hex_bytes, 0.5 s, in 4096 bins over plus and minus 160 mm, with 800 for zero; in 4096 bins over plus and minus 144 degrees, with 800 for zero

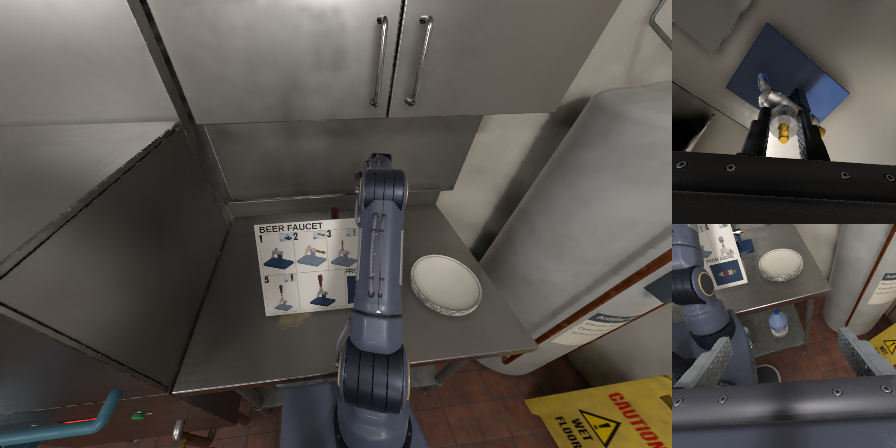R 326 282 -223, 8 56 82, 100 0 -10, 110. L 145 574 686, -1 100 0, 78 1 63, 26. Base. Head 84 42. Camera 707, 0 67 74, 100 0 0

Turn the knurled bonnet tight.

7FD8017FD8008008000008068057FD8027FF96BFFE800800800800800
